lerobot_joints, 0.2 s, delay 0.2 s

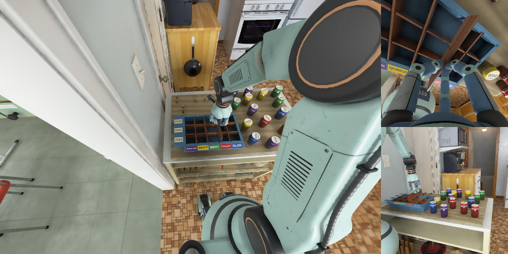R joints -7 16 117 -9 39 103, 408 27 124, 1 -8 -100, 0 -100 8, 0, tips 0 -9 146, 5 4 145, -5 4 145. Torso joints 278. Base. Head -4 58. Camera 41 205 684, 53 -4 -85, -7 -100 0
{"j1.pos": -6.5, "j2.pos": 16.4, "j3.pos": 117.0, "j4.pos": -9.0, "j5.pos": 39.4, "j6.pos": 103.3, "grip.pos": 0, "thumb_x.pos": 0.0, "thumb_y.pos": -9.2, "thumb_z.pos": 146.1, "index_x.pos": 4.9, "index_y.pos": 4.2, "index_z.pos": 145.5, "middle_x.pos": -4.7, "middle_y.pos": 4.4, "middle_z.pos": 145.3, "t1.pos": 277.8, "forward.pos": 0.0, "left.pos": 0.0, "turn_left.pos": 0.0, "pan.pos": -4.1, "tilt.pos": 58.0}

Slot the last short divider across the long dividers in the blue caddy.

{"j1.pos": -6.5, "j2.pos": 17.2, "j3.pos": 117.2, "j4.pos": -9.2, "j5.pos": 38.7, "j6.pos": 103.4, "grip.pos": 28, "thumb_x.pos": 0.0, "thumb_y.pos": 21.0, "thumb_z.pos": 123.9, "index_x.pos": -27.7, "index_y.pos": -15.9, "index_z.pos": 112.8, "middle_x.pos": 27.9, "middle_y.pos": -15.8, "middle_z.pos": 112.7, "t1.pos": 277.9, "forward.pos": 0.0, "left.pos": -0.1, "turn_left.pos": 0.0, "pan.pos": -4.2, "tilt.pos": 57.9}
